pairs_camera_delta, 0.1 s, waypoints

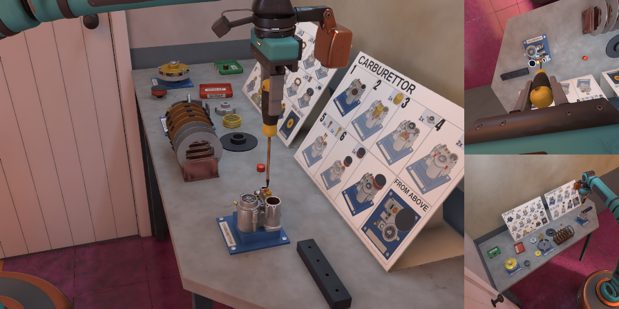R 67 -89 779, 1 87 50, -23 -48 85, 33. Camera 581, 0 -87 -50

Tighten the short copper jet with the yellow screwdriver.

position x=-1 y=+1 z=+0 rotation rx=+0.0 ry=-19.0 rz=-10.9 grip=-10
